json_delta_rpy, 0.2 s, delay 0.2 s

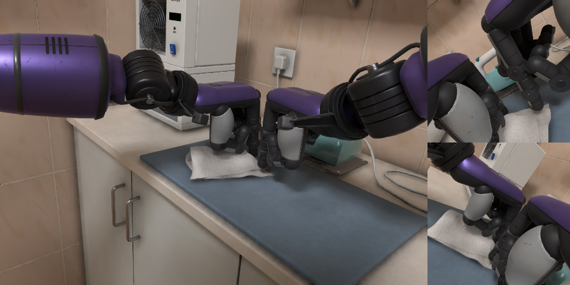R 888 -334 890, 36 22 -91, 88 26 41, 0, tips 37 77 141, 31 81 217, 11 76 130, -17 70 116, -39 68 105. L 982 -303 872, 30 -37 -88, -65 59 -47, 0, tips 37 -77 140, 29 -88 219, 10 -76 130, -18 -70 115, -39 -68 104. Camera 169 -255 1204, 93 5 -37, 8 -99 7

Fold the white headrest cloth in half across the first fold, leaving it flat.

{"right": {"position": {"x": 9.7, "y": -9.1, "z": -0.7}, "rotation": {"roll": -0.3, "pitch": -0.1, "yaw": 0.2}}}
